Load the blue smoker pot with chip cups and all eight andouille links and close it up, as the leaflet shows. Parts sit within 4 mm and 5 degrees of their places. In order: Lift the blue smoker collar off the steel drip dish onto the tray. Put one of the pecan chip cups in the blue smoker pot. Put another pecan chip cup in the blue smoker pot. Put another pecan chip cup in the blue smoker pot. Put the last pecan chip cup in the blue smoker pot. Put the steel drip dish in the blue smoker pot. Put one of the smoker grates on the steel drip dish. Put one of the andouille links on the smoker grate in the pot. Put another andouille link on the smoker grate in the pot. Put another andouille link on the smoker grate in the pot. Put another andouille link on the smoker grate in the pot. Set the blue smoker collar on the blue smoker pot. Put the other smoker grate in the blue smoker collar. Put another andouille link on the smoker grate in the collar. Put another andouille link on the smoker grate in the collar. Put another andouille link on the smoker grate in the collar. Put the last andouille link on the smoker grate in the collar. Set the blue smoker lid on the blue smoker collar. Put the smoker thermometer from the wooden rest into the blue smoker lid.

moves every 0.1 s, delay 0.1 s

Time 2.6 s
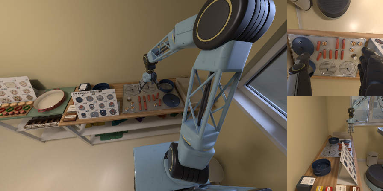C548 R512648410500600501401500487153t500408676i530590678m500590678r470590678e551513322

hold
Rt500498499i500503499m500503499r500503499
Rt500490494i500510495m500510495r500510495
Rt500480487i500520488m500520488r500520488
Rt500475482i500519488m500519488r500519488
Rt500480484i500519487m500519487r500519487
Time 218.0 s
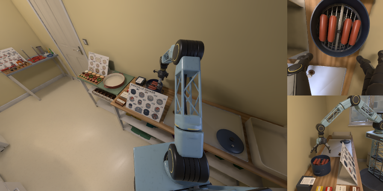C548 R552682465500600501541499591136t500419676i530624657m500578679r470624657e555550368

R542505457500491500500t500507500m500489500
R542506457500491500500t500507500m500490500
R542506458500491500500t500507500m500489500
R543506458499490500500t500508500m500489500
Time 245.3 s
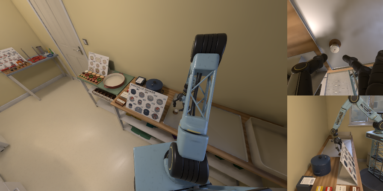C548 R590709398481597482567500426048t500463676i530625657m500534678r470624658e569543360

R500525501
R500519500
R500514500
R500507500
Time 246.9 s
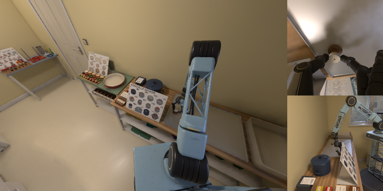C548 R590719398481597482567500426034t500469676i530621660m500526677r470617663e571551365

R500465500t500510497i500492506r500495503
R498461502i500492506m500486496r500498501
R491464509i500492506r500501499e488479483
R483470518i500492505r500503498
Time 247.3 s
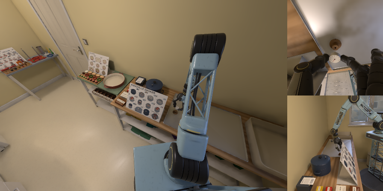C548 R589705399481597483567500426033t500470675i530612668m500526678r470605672e568543359

R474473528i500497502
R467473536500501500500
R464474539i500498501
R463476540
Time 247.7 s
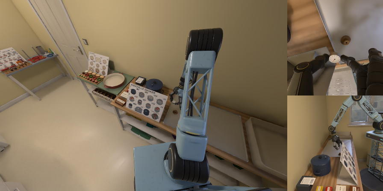C548 R578693410481597483567500425033t500470675i530608670m500526678r470605672e560538356

R464477541
R463477541500501500500i500497501r500503498
R463476540
R463477540i500497502
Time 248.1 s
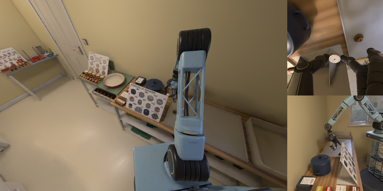C548 R563684427481597483566499425033t500470675i530602673m500526678r470605672e550539358

R463478541i500495502
R462480542500501501500
R461484542i500498501
R461489543i500497501
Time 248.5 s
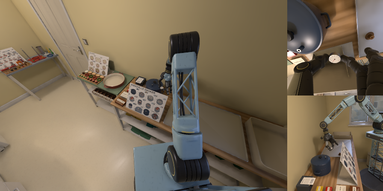C548 R548675443481597482565499424033t500470675i530597675m500526678r470605672e543542361

R461494543e488523518
R461497542501501500500
R467500536
R474502528
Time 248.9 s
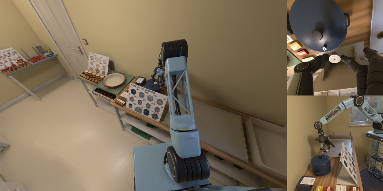C548 R532672460481597482565499424033t500470675i530594676m500526678r470605672e537552369

R486502516
R496501506
hold
hold
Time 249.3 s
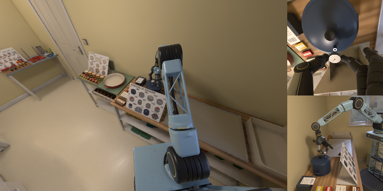C548 R527673466481597483565499424033t500470675i530594676m500526678r470605672e534559373

hold
R498504499502499500500
R497507498502498499500
R497509498502498499500
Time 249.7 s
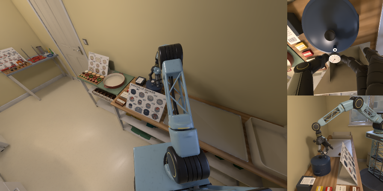C548 R526674466481597484565501424033t500470675i530594676m500526678r470605672e534558373

R499509499
R501508500
R500506500
R500504500
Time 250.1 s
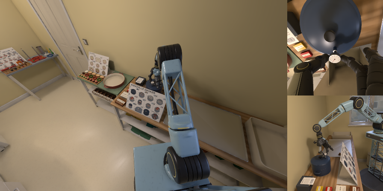C548 R526678466482597485566501425033t500470675i530594676m500526678r470605672e533559373

hold
hold
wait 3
R500504500
R500509500
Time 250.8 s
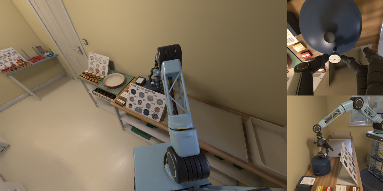C548 R526678466482597485566501425033t500470675i530594676m500526678r470605672e533559373

R500512500
R501511500
R501507500
hold
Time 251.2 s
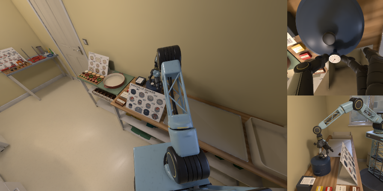C548 R526682466482597485566501425033t500470675i530594676m500526678r470605672e533561374

hold
hold
hold
hold
hold
hold
R500500500
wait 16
Rm500488497
Rt500504499m500494499r500501499
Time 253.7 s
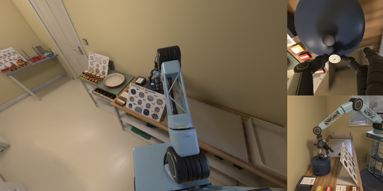C548 R526683466482597485566501425033t500470675i530594676m500526678r470605672e533561375

Rt500499500m500499500r500501500
Rm500500499r500501500
Rt500499500m500500499
Rt500499500m500501500
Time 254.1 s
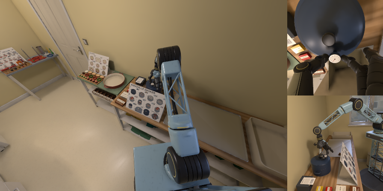C548 R526683466482597485566501425036t500469675i530594676m500527678r470605672e533561375

Rt500498500i500502499m500502500r500501499
Rt500494500i500507497m500506500r500505497
Ri500518490r500512492
Rt500497500i500520488r500511493
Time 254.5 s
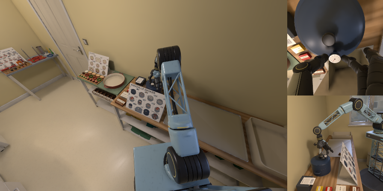C548 R526683466482597485566501425041t500467676i530597675m500530678r470604673e533561375

Ri500518488r500514489
R500493500i500513490
R500484500i500509493r500509492
R500472500r500506495
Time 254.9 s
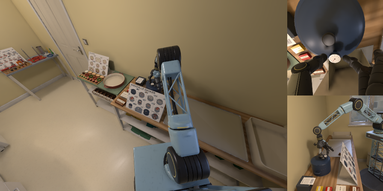C548 R526683466482597485566501425048t500463676i530619662m500534678r470618662e533561374

R500464500
R500462500i500501499
R500464500
R500476500
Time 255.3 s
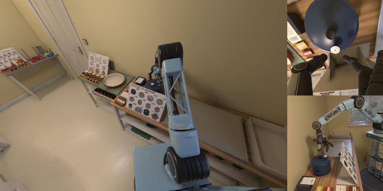C548 R526669466482597486566501425048t500463676i530624658m500534678r470625657e533555371

R500489500
hold
hold
hold
